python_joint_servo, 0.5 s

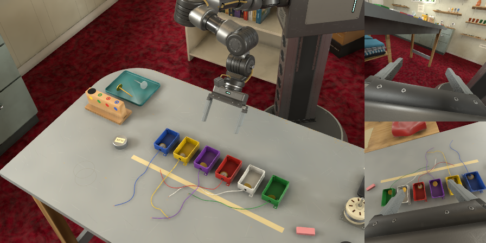R joints 120 57 -119 110 -77 -30 -6, 590 -506 1034, 57 -40 -72, -58 -81 -1, 110. L joints 52 38 -98 69 -9 60 -143, 474 137 745, -14 -98 -13, -99 14 -3, 110. Torso joints 697. Camera 1514 -609 2062, -68 -2 -73, 7 99 -8
right.servo_j([2.094, 0.999, -2.075, 1.912, -1.351, -0.529, -0.097])
right.gripper.move(0.110)
left.servo_j([0.903, 0.668, -1.713, 1.208, -0.149, 1.045, -2.495])
left.gripper.move(0.110)
torso.move(0.697)

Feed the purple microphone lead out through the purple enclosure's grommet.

right.servo_j([2.339, 0.836, -2.324, 2.161, -1.385, -0.373, 0.288])
left.servo_j([0.903, 0.669, -1.713, 1.210, -0.150, 1.042, -2.494])
